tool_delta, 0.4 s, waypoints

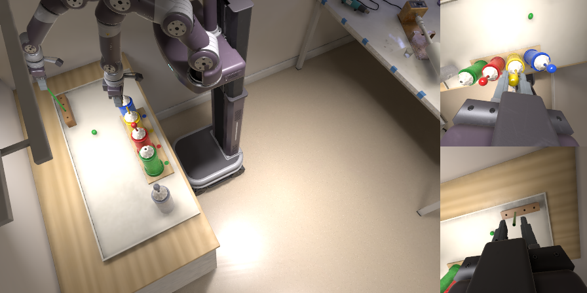R -785 1036 864, -25 96 -10, -38 0 92, 31. L -408 978 728, -17 99 -2, -8 0 100, 23. Base. Camera 2101, 0 88 47, 100 0 0

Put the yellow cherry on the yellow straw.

R500500500 L495513511499500504493 B500500500
